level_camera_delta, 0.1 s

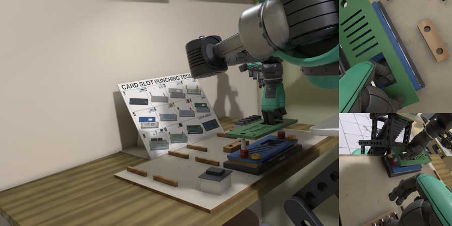R 379 167 1372, 1 100 0, -10 0 -100, 30, tips 15 25 124, 24 69 125, 6 69 125, -10 41 66, -21 39 60. L 345 257 1096, 40 77 50, 45 -63 63, 14, tips 16 -40 121, 23 -71 126, 6 -67 125, -10 -43 56, -22 -42 51. Base. Camera 1178, -2 18 98, 100 9 0

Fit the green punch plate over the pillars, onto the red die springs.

R500500500500500500501t500500500m500500500r500500500l500500500 L500509499499500501486t502488496i499510498m500512494r500500500l500500500 B500500500
